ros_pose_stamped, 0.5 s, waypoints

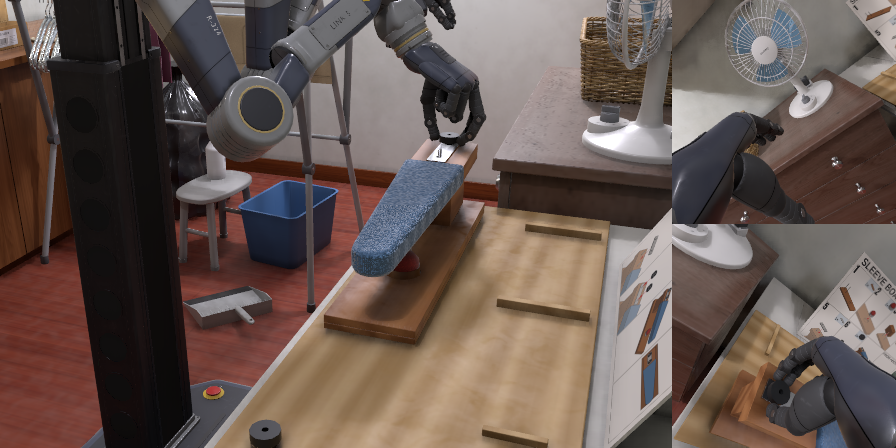R 462 39 148, 0 0 -100, 100 -7 0, 28, tips 15 24 125, 24 67 126, 7 68 126, -10 43 56, -22 41 51. L 323 358 242, 34 0 -94, -94 0 -34, 96, tips 15 12 123, 21 -106 124, 4 -106 125, -13 -107 122, -28 -104 102. Base. Camera 705 -1077 477, -33 86 -39, 93 36 -1
right_pose: {position: {x: 0.4621, y: 0.0385, z: 0.1476}, orientation: {x: 0.731, y: 0.682, z: -0.002, w: 0.001}}
right_gripper: {position: 0.0282}
right_thumb: {thumb_x: 0.0155, thumb_y: 0.0243, thumb_z: 0.1248}
right_index: {index_x: 0.0239, index_y: 0.0670, index_z: 0.1261}
right_middle: {middle_x: 0.0065, middle_y: 0.0682, middle_z: 0.1259}
right_ring: {ring_x: -0.0102, ring_y: 0.0434, ring_z: 0.0558}
right_little: {little_x: -0.0219, little_y: 0.0415, little_z: 0.0506}
left_pose: {position: {x: 0.3231, y: 0.3581, z: 0.2423}, orientation: {x: -0.696, y: 0.697, z: -0.121, w: 0.123}}
left_gripper: {position: 0.0960}
left_thumb: {thumb_x: 0.0150, thumb_y: 0.0120, thumb_z: 0.1231}
left_index: {index_x: 0.0211, index_y: -0.1057, index_z: 0.1242}
left_middle: {middle_x: 0.0040, middle_y: -0.1062, middle_z: 0.1253}
left_ring: {ring_x: -0.0126, ring_y: -0.1069, ring_z: 0.1215}
left_little: {little_x: -0.0282, little_y: -0.1044, little_z: 0.1022}
base: {forward: 0.0000, left: 0.0000, turn_left: 0.000}

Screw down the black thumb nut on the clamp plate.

right_pose: {position: {x: 0.4618, y: 0.0383, z: 0.1475}, orientation: {x: 0.258, y: 0.966, z: -0.004, w: 0.000}}
right_gripper: {position: 0.0331}
right_thumb: {thumb_x: 0.0153, thumb_y: 0.0228, thumb_z: 0.1238}
right_index: {index_x: 0.0239, index_y: 0.0701, index_z: 0.1256}
right_middle: {middle_x: 0.0065, middle_y: 0.0699, middle_z: 0.1259}
right_ring: {ring_x: -0.0102, ring_y: 0.0409, ring_z: 0.0623}
right_little: {little_x: -0.0210, little_y: 0.0394, little_z: 0.0564}
left_pose: {position: {x: 0.3231, y: 0.3573, z: 0.2426}, orientation: {x: -0.695, y: 0.697, z: -0.121, w: 0.124}}
base: {forward: 0.0001, left: 0.0000, turn_left: 0.000}
